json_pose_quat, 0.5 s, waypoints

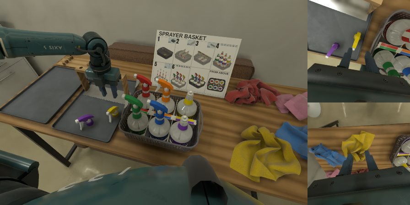R 331 -330 1055, 16 3 -99, -19 98 0, 34. L 468 304 961, -1 0 -100, 5 -100 0, 36. Base. Head 15 48. Camera 105 21 1379, 65 17 -74, 26 -97 0
{"right": {"position": [0.331, -0.330, 1.055], "rotation": [0.082, -0.093, 0.992, 0.010], "gripper": 0.034}, "left": {"position": [0.468, 0.304, 0.961], "rotation": [0.001, -1.000, -0.024, 0.004], "gripper": 0.036}, "base": [0.000, 0.000, 0.000], "head": [0.261, 0.838]}

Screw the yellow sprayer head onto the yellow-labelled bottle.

{"right": {"rotation": [0.081, -0.092, 0.992, 0.010]}, "left": {"position": [0.469, 0.308, 0.924], "rotation": [0.002, -0.999, 0.036, 0.002]}}
